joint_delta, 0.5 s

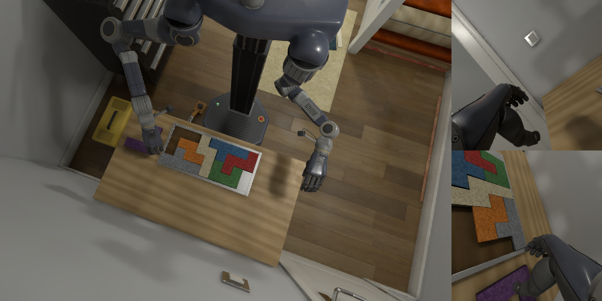R joints 75 72 -106 107 56 -50 -2, 453 -272 910, 4 -25 -97, 78 61 -13, 68, tips 15 5 124, 21 88 126, 4 88 125, -13 89 121, -28 91 109. L joints -16 -14 69 111 72 -57 -60, 407 412 970, 60 2 -80, -80 1 -60, 68, tips 15 -6 124, 21 -88 126, 4 -88 125, -13 -89 121, -28 -91 108. Torso joints 638. Base. Camera 584 113 1956, -19 -6 -98, -34 94 1

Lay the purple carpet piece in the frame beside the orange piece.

R592412555519555428100501t500500500i500500500m500500500r500500500l500500500 L500500500500500500500501t500500500i500500500m500500500r500500500l500500500 B500500500
